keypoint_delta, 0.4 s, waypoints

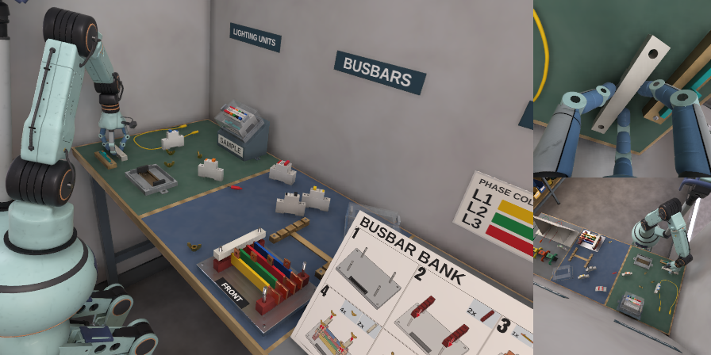R -514 634 1237, 0 100 0, -75 0 -66, 33, tips 0 -17 150, 23 16 147, -23 16 147. Base. Camera 654, 5 50 87, 100 -9 0

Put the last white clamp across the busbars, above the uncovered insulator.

R500487500488500490511500510t500519491i497489498m503489499
